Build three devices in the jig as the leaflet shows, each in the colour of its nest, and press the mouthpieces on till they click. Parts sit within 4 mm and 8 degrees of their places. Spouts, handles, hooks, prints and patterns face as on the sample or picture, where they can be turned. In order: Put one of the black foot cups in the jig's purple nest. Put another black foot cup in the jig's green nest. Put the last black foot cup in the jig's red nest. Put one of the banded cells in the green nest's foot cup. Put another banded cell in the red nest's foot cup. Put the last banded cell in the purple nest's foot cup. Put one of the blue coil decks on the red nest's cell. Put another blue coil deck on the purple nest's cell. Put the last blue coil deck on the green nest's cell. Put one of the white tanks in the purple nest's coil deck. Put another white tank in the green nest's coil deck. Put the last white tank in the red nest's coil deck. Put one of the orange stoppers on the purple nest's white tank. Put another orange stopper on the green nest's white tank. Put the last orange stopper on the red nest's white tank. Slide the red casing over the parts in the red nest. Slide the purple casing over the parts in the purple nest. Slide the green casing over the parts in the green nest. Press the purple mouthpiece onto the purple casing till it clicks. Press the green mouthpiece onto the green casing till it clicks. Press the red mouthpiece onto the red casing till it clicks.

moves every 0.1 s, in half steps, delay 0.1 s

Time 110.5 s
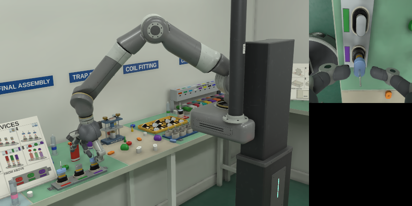C513 R426639585506599513432494573034t500470658i530624657m500527660r470624658e496504575

R503452502500502500500
R512438511500508500500
R523440522499516502500
R540460537499526502500
R553482550499534502500
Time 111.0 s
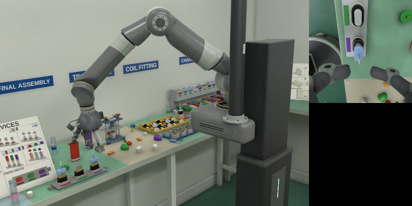C513 R430626588506599512439494579034t500470658i530624657m500527660r470624657e504494577

R558496556499536502500
R560500557499536502500
R558502556502536501500
R559504554502536501500
R559504554500536503500
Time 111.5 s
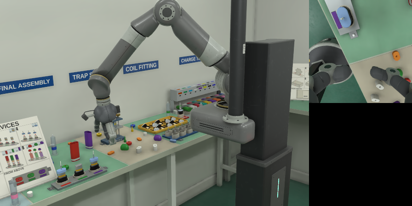C513 R444625601507599510466493594034t500470658i530624657m500527660r470624657e509488581

R560504557500536503500
R560506557499534502500
R558506556502534501500
R558508556502536501500
R559508554502536501500
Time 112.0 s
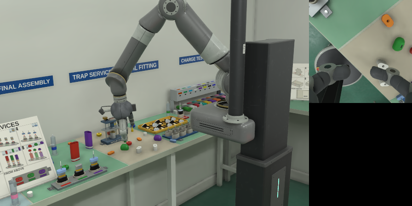C513 R462627618508599507503493600034t500470658i530624657m500527660r470624657e516482588

R561506556502536501500
R561506556502536501500
R559508554502536501500
R558508556502536501500
R558508556503536502500
